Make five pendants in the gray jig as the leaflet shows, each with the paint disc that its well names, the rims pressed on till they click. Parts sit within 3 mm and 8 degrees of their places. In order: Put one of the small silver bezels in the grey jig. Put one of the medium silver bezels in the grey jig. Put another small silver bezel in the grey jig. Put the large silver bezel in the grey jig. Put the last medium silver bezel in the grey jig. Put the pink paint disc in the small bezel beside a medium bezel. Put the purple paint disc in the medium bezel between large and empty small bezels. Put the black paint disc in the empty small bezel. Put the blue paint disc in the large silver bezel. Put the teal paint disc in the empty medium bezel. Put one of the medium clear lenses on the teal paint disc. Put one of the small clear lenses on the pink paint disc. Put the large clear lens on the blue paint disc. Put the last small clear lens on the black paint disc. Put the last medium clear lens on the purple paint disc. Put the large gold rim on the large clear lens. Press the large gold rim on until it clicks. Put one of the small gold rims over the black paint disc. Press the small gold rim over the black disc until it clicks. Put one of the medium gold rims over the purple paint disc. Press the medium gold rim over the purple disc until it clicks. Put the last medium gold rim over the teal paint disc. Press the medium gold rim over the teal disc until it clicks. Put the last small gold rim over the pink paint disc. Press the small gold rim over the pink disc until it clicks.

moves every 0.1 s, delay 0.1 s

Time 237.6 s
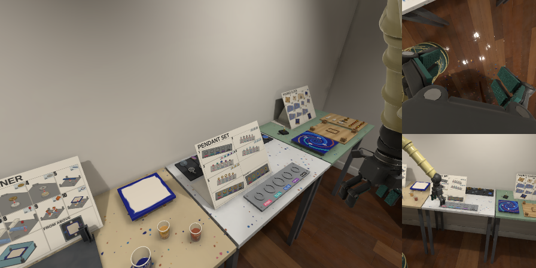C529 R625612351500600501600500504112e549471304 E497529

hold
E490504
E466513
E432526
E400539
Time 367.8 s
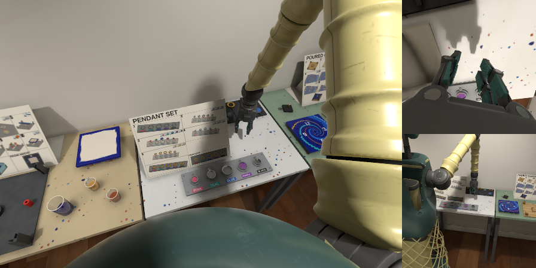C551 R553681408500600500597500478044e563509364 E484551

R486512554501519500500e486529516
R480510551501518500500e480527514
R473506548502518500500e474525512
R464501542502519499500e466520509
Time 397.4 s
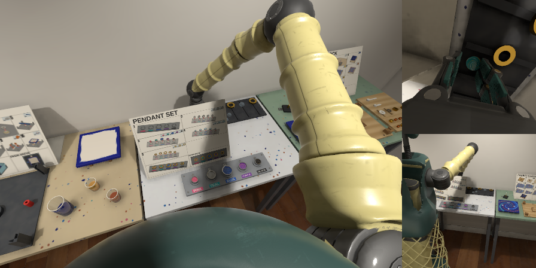C551 R495697429501600497473503596041e555548379 E484551

R499502503503500501500
R499503501
R500504500
R500504500
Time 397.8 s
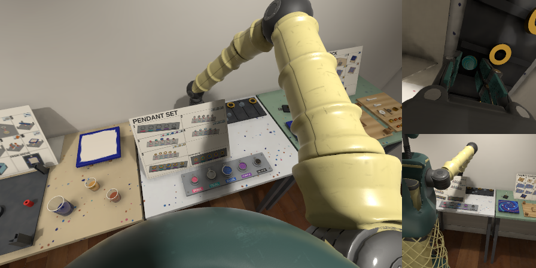C551 R495697430500600500473500596041e553547379 E484551

R500504500
hold
hold
R499500500500500500487
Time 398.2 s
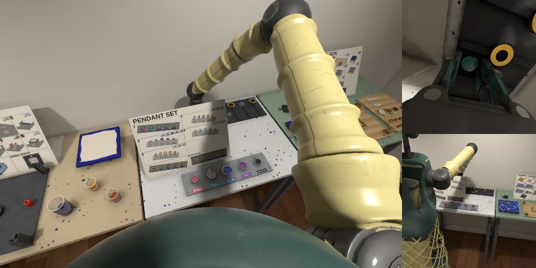C551 R495699430500600500473500596041e553548379 E484551

hold
R500500499
hold
hold
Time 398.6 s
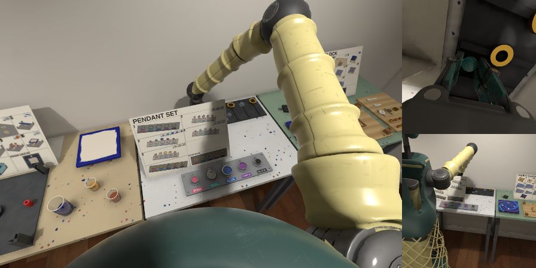C551 R495699430500600500473500596032e553549379 E484551

R500499500500500500493
R500499500500500500504
hold
hold
R499500500
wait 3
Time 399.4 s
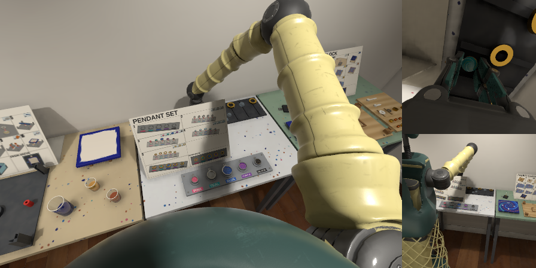C551 R495699430500600500473500596032e553549379 E484551

R500494500
R501488500
R505477501e512485496
R511471502500501500500e519482495
R526471506500505500500
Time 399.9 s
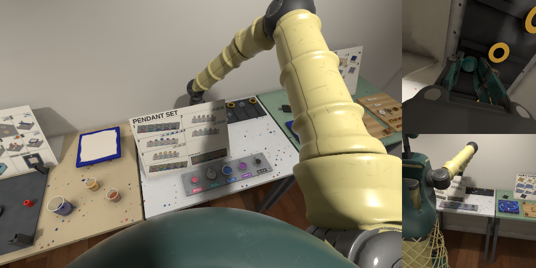C551 R497692431500600500474500596032e558542378 E484551

R541477510499510500500
R550484510499513500500
R553488510500515500500
R553492506500516500500e534490491
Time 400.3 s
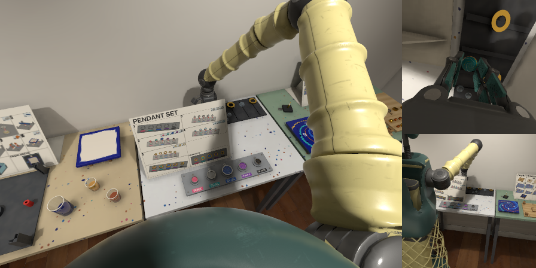C551 R514683434500600500489500599032e571535374 E484551

R552494501500517500500e533492491
R551497491500516499500e531488489
R549497482500516499500e528484487
R542498469499516499500
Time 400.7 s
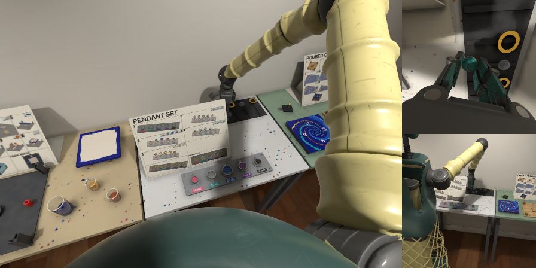C551 R537681433500600500513500599032e585530369 E484551

R534497459499516500500
R525495452500516499500
R519493449500516499500
R512492448499516499500
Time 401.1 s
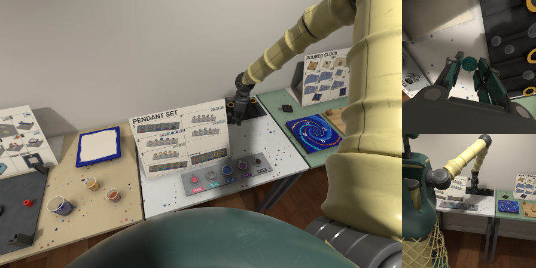C551 R549680418499600501534500594032e588521364 E484551

R508492446499516500500
R503492446499516500500
R497493445499516499500
R488495447499516499500
